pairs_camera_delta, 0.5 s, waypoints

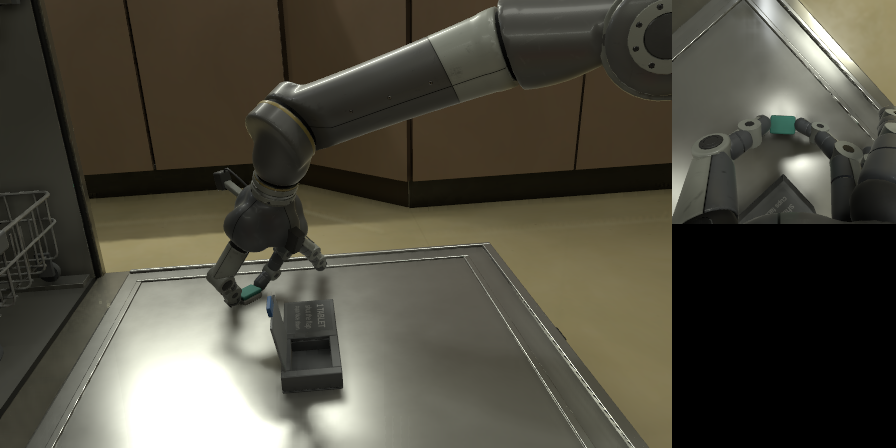R -129 91 860, -26 75 60, 66 -31 68, 31, tips 0 -30 176, 30 121 160, 0 25 178, -30 121 160. Camera 424, -5 -93 -37

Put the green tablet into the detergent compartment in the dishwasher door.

position x=+2 y=-33 z=-22 grip=-15 thumb thumb_x=+0 thumb_y=+4 thumb_z=-1 index index_x=+0 index_y=-15 index_z=+10 middle middle_x=+0 middle_y=-6 middle_z=-2 ring ring_x=+0 ring_y=-15 ring_z=+10
